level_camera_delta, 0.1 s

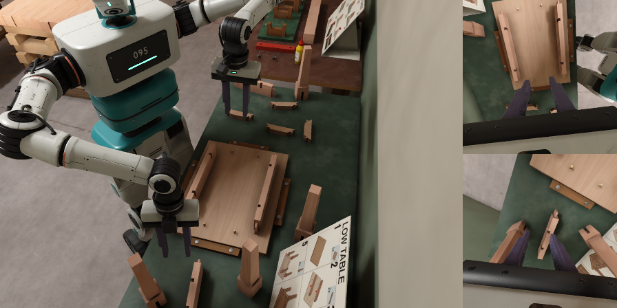R -164 820 425, -3 99 -16, 100 4 3, 46. L -3 682 815, -1 100 -1, -96 0 27, 44. Base. Camera 1765, -2 73 68, 100 3 0

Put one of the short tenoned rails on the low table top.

R522536466496510498500 L509490500501500499500 B500500500
